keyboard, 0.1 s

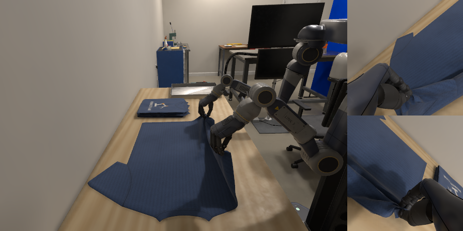R 171 504 1067, 1 100 1, -100 1 -5, 1, tips 14 37 125, 21 53 126, 3 54 127, -12 47 122, -27 49 109. L 155 418 608, 1 100 0, 100 -1 -1, 0, tips 12 -43 123, 21 -45 124, 1 -51 126, -12 -47 122, -27 -49 109. Base. Camera 570, -1 42 91, 100 3 0

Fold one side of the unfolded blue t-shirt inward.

R> a3 e3 l1 x1 L> a11 f3 l1
